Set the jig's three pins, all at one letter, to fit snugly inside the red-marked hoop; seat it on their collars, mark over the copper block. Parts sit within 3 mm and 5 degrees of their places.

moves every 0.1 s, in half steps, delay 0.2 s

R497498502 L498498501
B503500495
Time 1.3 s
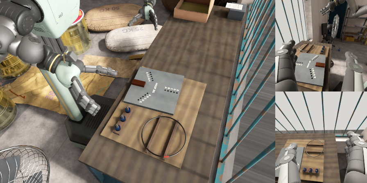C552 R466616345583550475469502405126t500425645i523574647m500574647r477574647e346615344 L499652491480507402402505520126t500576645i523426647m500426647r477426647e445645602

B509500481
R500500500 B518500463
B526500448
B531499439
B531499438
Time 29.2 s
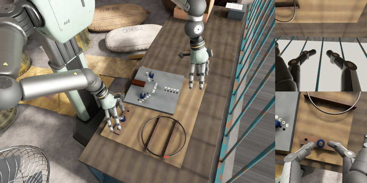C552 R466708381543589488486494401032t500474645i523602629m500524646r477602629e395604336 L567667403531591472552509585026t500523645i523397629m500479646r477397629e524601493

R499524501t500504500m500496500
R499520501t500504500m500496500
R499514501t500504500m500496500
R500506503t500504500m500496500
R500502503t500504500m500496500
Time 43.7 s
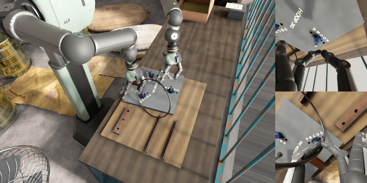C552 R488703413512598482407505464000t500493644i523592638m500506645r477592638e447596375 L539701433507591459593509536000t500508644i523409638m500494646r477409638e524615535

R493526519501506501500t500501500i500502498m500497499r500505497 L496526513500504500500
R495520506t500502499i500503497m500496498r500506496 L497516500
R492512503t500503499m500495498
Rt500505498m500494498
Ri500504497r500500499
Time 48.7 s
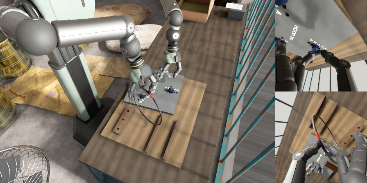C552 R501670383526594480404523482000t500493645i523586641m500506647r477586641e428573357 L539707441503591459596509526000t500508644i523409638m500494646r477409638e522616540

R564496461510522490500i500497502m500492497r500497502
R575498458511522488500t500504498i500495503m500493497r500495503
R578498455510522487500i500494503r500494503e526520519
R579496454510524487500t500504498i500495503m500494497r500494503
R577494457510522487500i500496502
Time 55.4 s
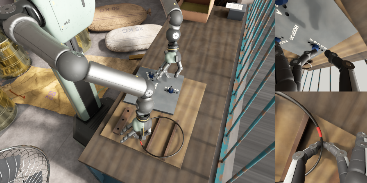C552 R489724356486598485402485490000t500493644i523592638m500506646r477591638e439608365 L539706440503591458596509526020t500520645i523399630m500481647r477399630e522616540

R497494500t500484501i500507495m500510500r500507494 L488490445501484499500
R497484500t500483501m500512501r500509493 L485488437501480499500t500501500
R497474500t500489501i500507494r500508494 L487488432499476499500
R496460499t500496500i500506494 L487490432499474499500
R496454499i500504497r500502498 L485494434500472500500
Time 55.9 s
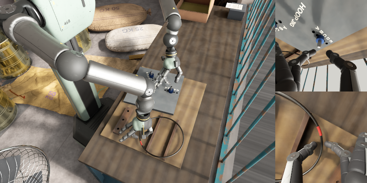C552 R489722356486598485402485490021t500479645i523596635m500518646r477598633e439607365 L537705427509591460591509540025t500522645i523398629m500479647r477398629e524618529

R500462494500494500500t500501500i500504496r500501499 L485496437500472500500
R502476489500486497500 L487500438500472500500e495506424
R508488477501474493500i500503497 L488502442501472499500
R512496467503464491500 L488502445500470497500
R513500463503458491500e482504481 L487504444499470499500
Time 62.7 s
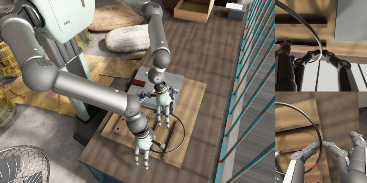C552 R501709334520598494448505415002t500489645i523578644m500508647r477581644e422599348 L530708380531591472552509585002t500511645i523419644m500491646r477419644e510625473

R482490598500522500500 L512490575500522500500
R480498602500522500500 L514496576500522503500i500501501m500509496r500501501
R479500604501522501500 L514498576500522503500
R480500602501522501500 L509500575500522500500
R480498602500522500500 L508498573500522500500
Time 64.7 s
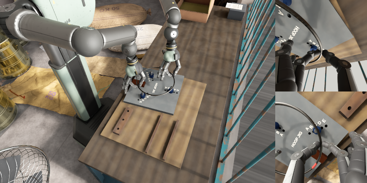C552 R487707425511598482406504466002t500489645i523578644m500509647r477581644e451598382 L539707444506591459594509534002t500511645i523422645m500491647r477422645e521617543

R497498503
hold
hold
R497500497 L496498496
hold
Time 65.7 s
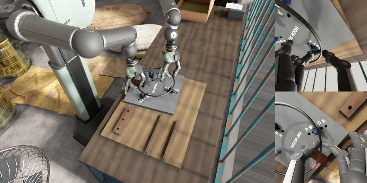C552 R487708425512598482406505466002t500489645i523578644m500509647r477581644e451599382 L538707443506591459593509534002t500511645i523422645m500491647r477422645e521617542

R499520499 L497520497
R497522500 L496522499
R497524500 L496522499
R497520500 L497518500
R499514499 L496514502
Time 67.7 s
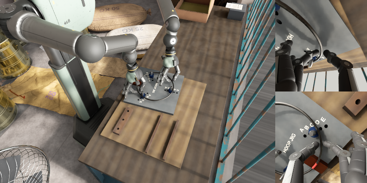C552 R487718425512598482406505466013t500484645i523584642m500515647r477587641e451606384 L538716443506591459594509534012t500516645i523419644m500486647r477419644e520622541

R496446499i500510493r500512490 L499444499i500488491r500488491
R496434499i500508494 L496434499i500490492r500490492
R496438496500498500500i500506495r500507494 L496442502
R494448489500494500500r500506495 L497458506
R488454466500486500500 L502460518500494500500
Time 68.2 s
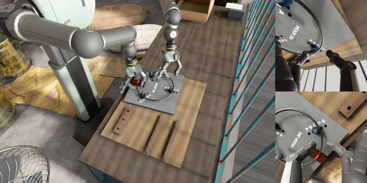C552 R487705425512598482406506466026t500478645i523601631m500521647r477597634e451599382 L538704443507591459593509534026t500522645i523400631m500479647r477400631e521617543

R479458444500478500500i500502498 L504456534500488500500
R474464429500474500500e453460433 L507460551500484500500e489472544
R471474426500472500500i500504497r500501499 L507472559500480500500
R472478424500470500500 L509478563500478500500
R475480427499470501500i500502498 L510482562500480500500
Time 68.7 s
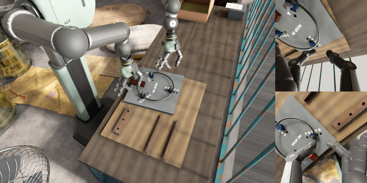C552 R482695412515598485414505450026t500478645i523600631m500521647r477602630e443588370 L540694452510591460590509543026t500522645i523398630m500479647r477398630e519612551

R478484441499476501500 L507486548500486500500
R483488457500484500500r500502498 L505490532500490500500
R491492475500492500500 L502494516
L499498504
hold
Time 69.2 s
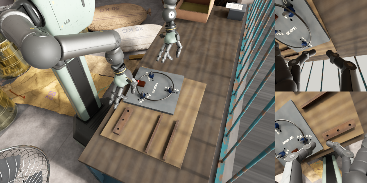C552 R477690397518598488426505433026t500478645i523603629m500521647r477601631e428583355 L543691465516591461582509556026t500523645i523398630m500479647r477398630e513608563

hold
hold
hold
L496496499
hold
hold
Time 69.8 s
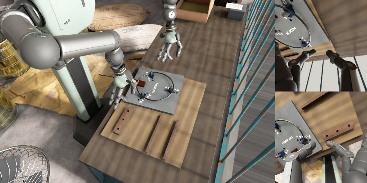C552 R477690396517598488427505432026t500478645i523603629m500521647r477601631e427583354 L543691465516591461583509556026t500523645i523398630m500479647r477398630e513608563

hold
hold
hold
hold
hold
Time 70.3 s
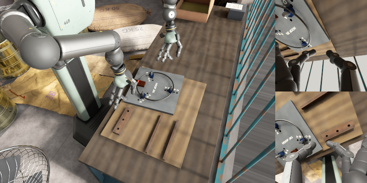C552 R477690396517598488427505432026t500478645i523603629m500521647r477601631e427583354 L543691465516591461583509556026t500523645i523398630m500479647r477398630e513608563

hold
hold
hold
hold
hold
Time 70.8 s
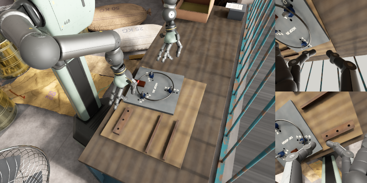C552 R477690396517598488427505432026t500478645i523603629m500521647r477601631e427583354 L543691465516591461583509556026t500523645i523398630m500479647r477398630e513608563

done
